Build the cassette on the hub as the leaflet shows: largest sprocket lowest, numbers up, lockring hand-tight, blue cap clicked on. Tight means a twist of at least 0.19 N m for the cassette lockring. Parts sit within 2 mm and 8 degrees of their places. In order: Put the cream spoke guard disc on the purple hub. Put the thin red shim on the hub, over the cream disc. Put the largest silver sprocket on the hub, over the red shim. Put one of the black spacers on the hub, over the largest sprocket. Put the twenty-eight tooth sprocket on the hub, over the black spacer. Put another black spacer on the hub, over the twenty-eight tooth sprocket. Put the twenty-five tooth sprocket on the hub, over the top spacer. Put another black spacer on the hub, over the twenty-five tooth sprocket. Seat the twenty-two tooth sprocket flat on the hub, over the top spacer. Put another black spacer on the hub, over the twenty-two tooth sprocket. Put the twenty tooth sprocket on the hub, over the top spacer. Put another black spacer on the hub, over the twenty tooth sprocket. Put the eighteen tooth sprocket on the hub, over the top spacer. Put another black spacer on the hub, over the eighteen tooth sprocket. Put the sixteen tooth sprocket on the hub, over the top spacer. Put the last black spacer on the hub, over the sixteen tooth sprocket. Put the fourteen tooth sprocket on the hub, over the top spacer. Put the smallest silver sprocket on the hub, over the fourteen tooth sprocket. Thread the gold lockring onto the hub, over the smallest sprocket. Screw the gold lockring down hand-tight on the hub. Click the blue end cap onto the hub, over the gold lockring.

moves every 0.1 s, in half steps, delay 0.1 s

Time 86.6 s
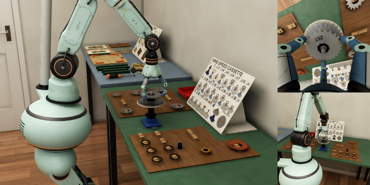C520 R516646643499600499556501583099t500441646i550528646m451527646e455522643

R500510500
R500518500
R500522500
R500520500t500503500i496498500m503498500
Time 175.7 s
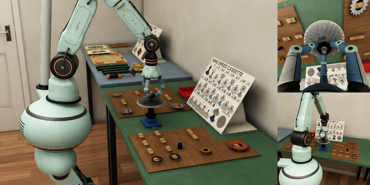C520 R516647642500600500543500591038t500474647i525514647m476514646e456522642

Rt500499500i501501500m499501500
Rt500497500i503502500m497502500
Rt500495500i504503500m496503500
Rt500492500i506503500m494503500
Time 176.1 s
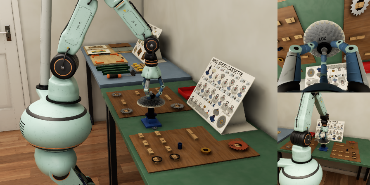C520 R516647642500600500543500591044t500471647i527516647m474515646e456522642

Rt500494500i504502500m496502500
Rm498501500
hold
hold
R500484500t500495500i505503500m495503500
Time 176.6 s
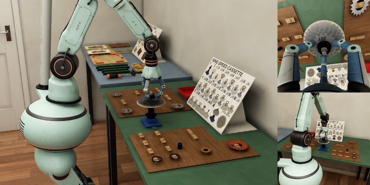C520 R516647642500600500543500591053t500465647i531517647m470517647e456522642

R503464502t500483500i515509500m485509500
R512446514i514508500
R522440530
R542462553
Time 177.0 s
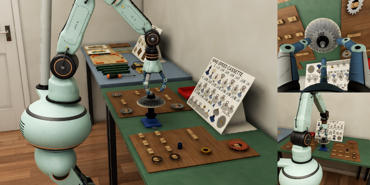C520 R519637645500600500543500590084t500450647i544525647m457525647e451520643

R559492574m498501500
R565518585
R564534584500502500500
R557550576
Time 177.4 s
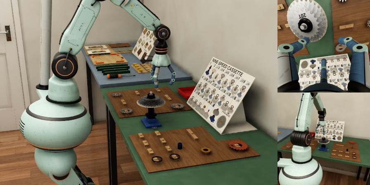C520 R532639662499600499543501590087t500449647i545526647m456526647e462527649

R554562571
R554568568
R554570568
R552570567
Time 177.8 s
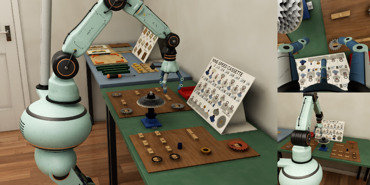C520 R544653677499600499543501590087t500449647i545526647m456526647e477539657

R549570564
R545572556501502498500
R538570548
R523558529
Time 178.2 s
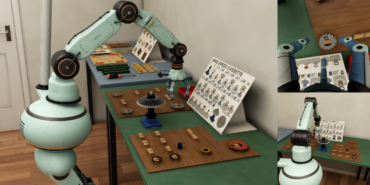C520 R553667690499600499544501590087t500449647i545526647m456526647e488555665

R510546513
R503524502
hold
hold
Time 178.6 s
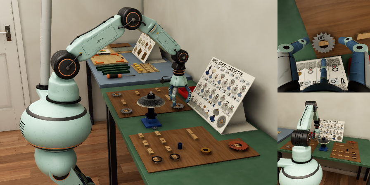C520 R555674691500600500544500590087t500449647i545526647m456526647e490559667

hold
R498514499
R498528499
R500532497
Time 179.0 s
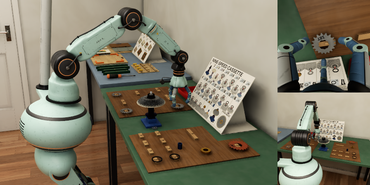C520 R554677691500600500544500590087t500449647i545526647m456526647e491560667

R501528498
R500516500
hold
hold
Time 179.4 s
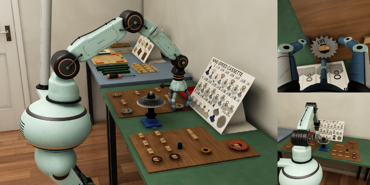C520 R555680691500600500544500590087t500449647i545526647m456526647e492563667

Rt500505500i496498500m504497500
hold
hold
Rt500505500i496498500m504498500
Rt500505500i500500499m505498500
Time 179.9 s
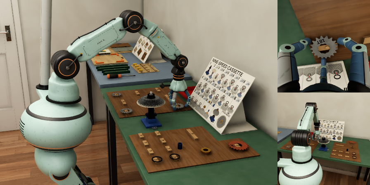C520 R555680691500600500544500590078t500454647i542524647m459523647e492563667

Rt500505500
Rt500505500m504498500
Rt500502500i498499500m501499500
Rt500503499i495497500m503497499
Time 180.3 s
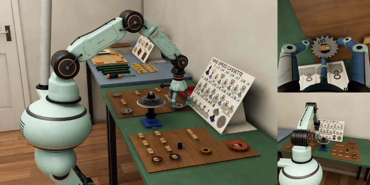C520 R555680691500600500544500590073t500458647i543524646m463522647e492563667

Rm503497499
Rt500503499i495497500m504497499
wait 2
R500486500
R500468500
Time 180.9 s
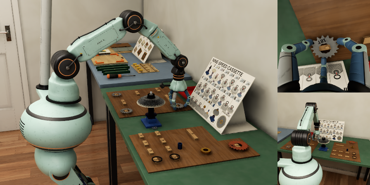C520 R555679691500600500544500590072t500458646i541523647m463521646e492562667

R497444495500502500500
R490428487
R475422467500504500500
R460426448500506500500
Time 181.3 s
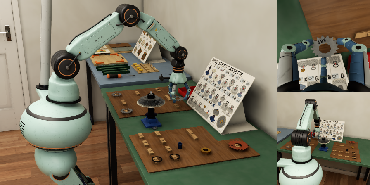C520 R552665688500600500546500589071t500458646i541523647m463521646e486551664

R453428437500506503500
R450430435500506503500
R448432433499506502500
R446430432499506502500
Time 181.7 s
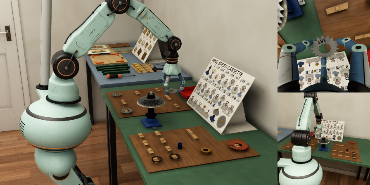C520 R541650674500600501550499587072t500458646i541523647m463521646e474536655

R448434431499506502500
R446442429500508500500
R441456423498506496500
R436470419495504491500
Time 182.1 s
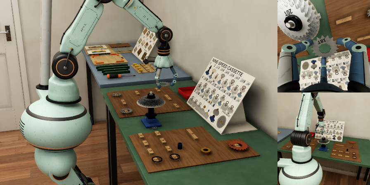C520 R529637658502600501554498584072t500458646i541523647m463521646e458524647

R437486422494504488500
R441498426496504486500
R460518448497502490500
R475532470498502496500
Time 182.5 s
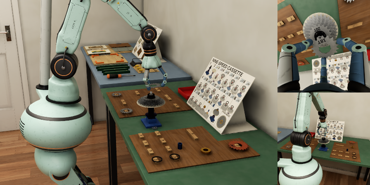C520 R517637643512599498555495583072t500458646i541523647m463521646e445518642

R491538488
R498536496
R500522500
hold
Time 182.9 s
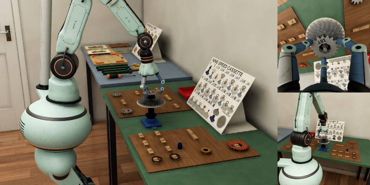C520 R516644642512599498556495583072t500458646i541523647m463521646e449519642

hold
hold
R500504500i496499500m503496500
R499506502498498499500
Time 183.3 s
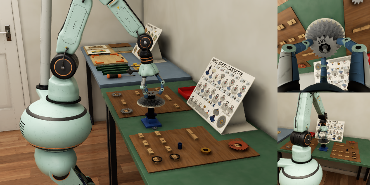C520 R516644642512599497556495583072t500458646i541524647m463521646e449519642

R499504502498496499500
R500502500500496500500
R501502498500502500500
R503502500500508500500i497497499m505498499
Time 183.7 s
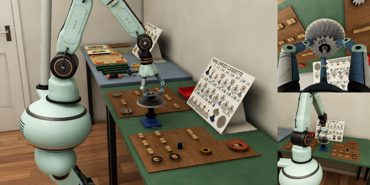C520 R516645642512599497555496583072t500458646i540524647m462520647e449520642

R503500500
R504500498502498501500
R504500498502496507500
R503502500503498515500
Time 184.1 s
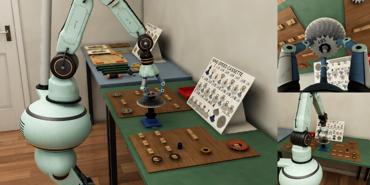C520 R516645642510599498556496583072t500458646i542524646m463521647e451520642

R503504500504500518500
R503502500505500517500
hold
R500500500500500503500
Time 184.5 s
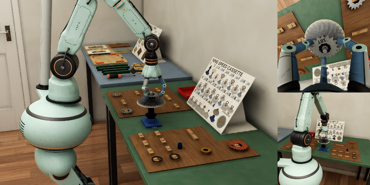C520 R516646642499600501556500583071t500458646i541523646m463521647e455522642

R500500500
hold
R500502500
R500508500
R500512500t500502500i497498500m503498500
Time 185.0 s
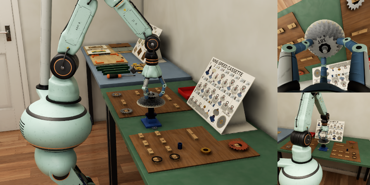C520 R516646642499600500556500583071t500458646i541523646m463521647e456523642

R500510500t500501500i499499500m501499500
Rt500499500i501501500m499501500
Rt500497500i503502500m497502500
Rt500495500i505503500m495503500
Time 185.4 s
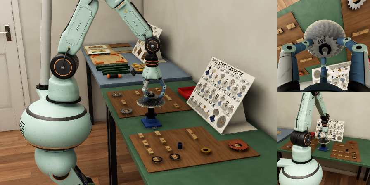C520 R516648642499600500556500583073t500457647i542524646m462521647e457523642

Rt500491500i506503500m493504500
Rt500493500i501501500
Rm497502500
Rt500499500
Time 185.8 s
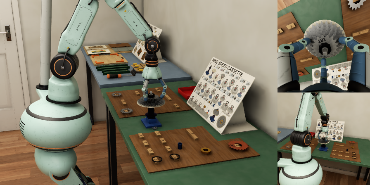C520 R516648642499600500556500583087t500449647i546526646m456525647e457523642

hold
hold
R500482500
R500462497t500506500i495497500m505497500
R502446484t500512500i489494500m510494500
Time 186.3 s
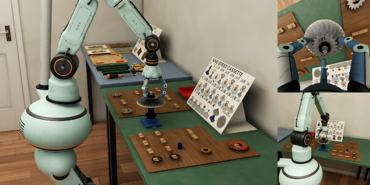C520 R516644641499600500556500583085t500450647i545526646m456525647e454522642

R510440465501502498500t500512500m510494500
R516462434500504500500t500512500i490494500m510494500
R522492408500504500500t500503500i497498500m504498500
R524518399t500503499i496498499m505497499
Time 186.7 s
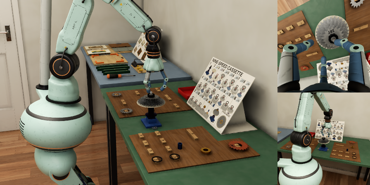C520 R519636628500600501558499582059t500463647i533519646m467519647e452520638

R524528399500502500500t500502500i499500500m502499500
R524536402497502500500t500504499i496498499m504498499
R524542402497502500500t500502500i498499500m501500500
R523544403498502499500t500502499i496498499m504498499
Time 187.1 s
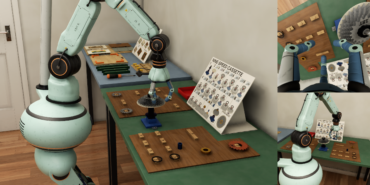C520 R525643606499600501559500581053t500466646i531518646m470517646e462526629

R523544403t500499501i499499501m500500501
R523544403
R523544403t500499501
R523544403498502499500m499500500
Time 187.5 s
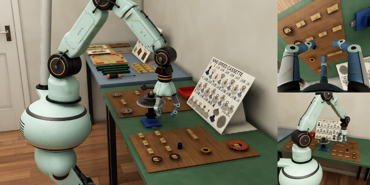C520 R529652585500600501559499581053t500465647i530517647m470517647e472534618

R523544403
R524544405
R523546406
R521550415498502499500
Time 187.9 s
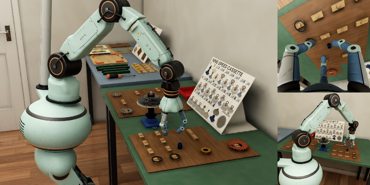C520 R534662564500600501560499580053t500465647i530517647m470517647e480546604

R517550430
R512548456
R505542481
R504524495
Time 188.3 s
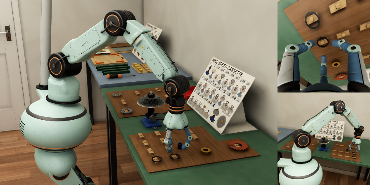C520 R537671553500600501561499580053t500465647i530517647m470517647e484556596

R500508500
hold
hold
R500516500
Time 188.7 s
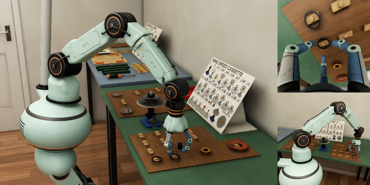C520 R537672553500600501561499580053t500465647i530517647m470517647e484557596

R501530498
R501536498
R500532500
R500518500
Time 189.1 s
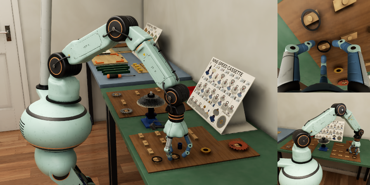C520 R537679553500600501561499580053t500465647i530517647m470517647e486561595

R500506500
hold
Rt500506500i495498500m505498500
hold
Rt500506500i495497500m505497500
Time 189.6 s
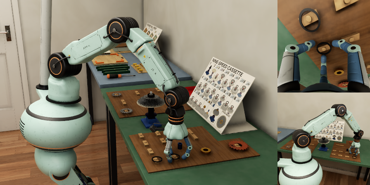C520 R537680553500600501561499580049t500468647i528516647m472516647e486561595

Rt500506500i496497500m505497500
Rt500506500i496497500m505497500
Rt500506500i500499500m505497500
Rt500503499i496498499m503498499
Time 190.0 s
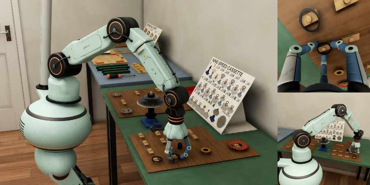C520 R537680553500600501561499580039t500474647i525514647m476514647e486561595

Rt500503498i494497498m505497498
hold
hold
Ri495497498
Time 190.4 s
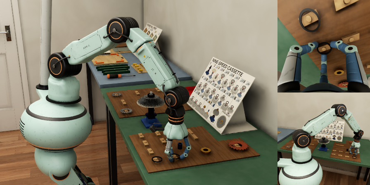C520 R537680553500600501561499580038t500474647i524514647m477514647e486561595

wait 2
R500484500
R502466501
R499446507499498502500
R495432519499496502500
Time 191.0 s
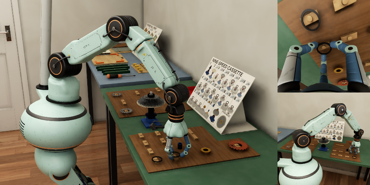C520 R537675553500600500560500580038t500474647i524514647m477514647e484557596

R489434550500494500500
R482446578500494500500
R478454592500494500500
R477458597502494501500
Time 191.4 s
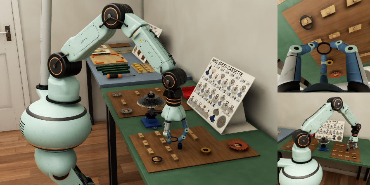C520 R534662566500600499557500582038t500474647i524514647m477514647e478543607

R477458597502494501500
R477458597502494501500
R476458598502494501500
R476458598502494501500
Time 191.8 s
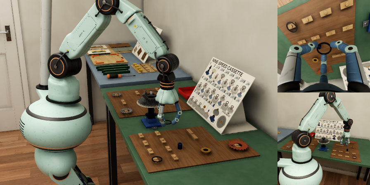C520 R529653587500600500553500585038t500474647i524514647m477514647e470532620

R477456599502494501500
R479458598502494501500
R477458597502494501500
R477458597502494501500
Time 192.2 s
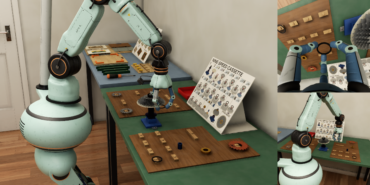C520 R524644608501600499549500587038t500474647i524514647m477514647e460524632

R476462598503494500500
R475468600502494497500
R472480597503494487500
R472494587502492478500
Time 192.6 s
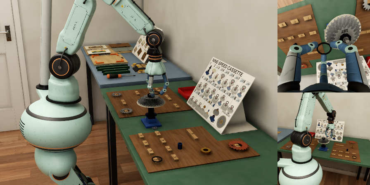C520 R519636630503600500545499589038t500474647i524514647m477514647e448519639

R478512564502494481500
R487528536503498490500
R496538515504500495500
R501536506
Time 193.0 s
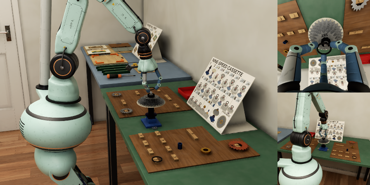C520 R515640642515599501542493591038t500474647i524514647m477514647e444518642

R500522500
hold
hold
hold
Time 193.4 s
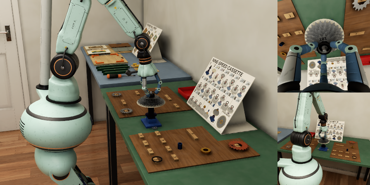C520 R515644642515599502542492590038t500474647i524514647m477514647e447519642

R500504503
R500508503
R500506503
R502504501
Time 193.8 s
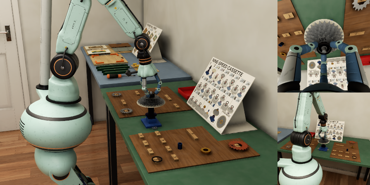C520 R515645642515599502542492590038t500474647i524514647m477514647e447519642

R504502501
R506502499
R506502499
R504502501
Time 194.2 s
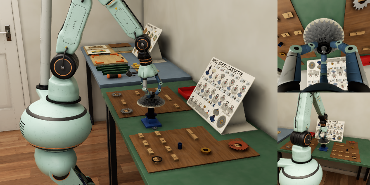C520 R516645642515599502542492590038t500474647i524514647m477514647e448519642

R504500501499498507500
R504500501499498514500
R504502501498500519500
R504504501499500520500
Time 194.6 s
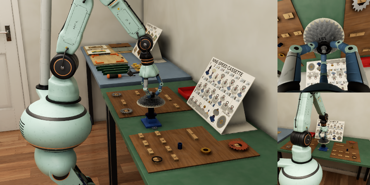C520 R516645642508600501542495591038t500473647i525514647m477513647e452521642

R503502500499500514500
hold
hold
R500502500
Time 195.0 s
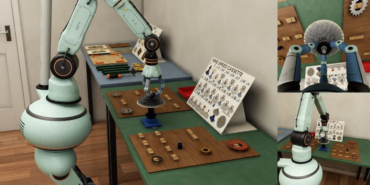C520 R516646642500600500542500591038t500473647i525514647m477513647e455522642

R500504500t500503500i496498499m503499499
Rt500501500i499499500m501500500
Rt500499500i501501500m499501500
Rt500497500i503502500m497502500
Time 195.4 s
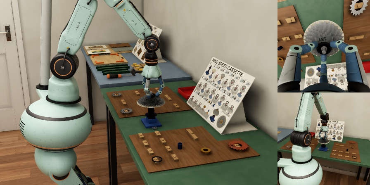C520 R516646642500600500542500591039t500473647i525514647m477513647e455522642

Rt500495500i504503500m495503500
Rt500492500i506503500m493504500
Ri503502500m493504500
Rt500494499m494503500
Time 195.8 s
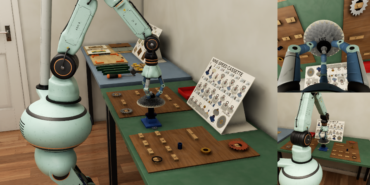C520 R516646642500600500542500591050t500467647i529517647m472516647e455522642

Rt500498500
Rt500501500
hold
Rt500502500m500500499
Rm501500500
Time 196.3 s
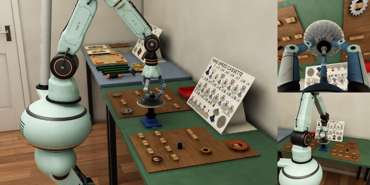C520 R516646642500600500542500591055t500465647i530517647m468518647e455522642

R500498500t500494500i506504500m495503500
R502484501t500487500i512507500m490506501
R498466503i511506500m491505500
R486452514500506500500
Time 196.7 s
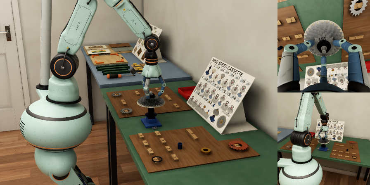C520 R516644642500600500542500591070t500457647i537521647m462522647e453521642

R471450530500512500500
R450470550499518502500
R435500566499524502500
R434532568500522500500
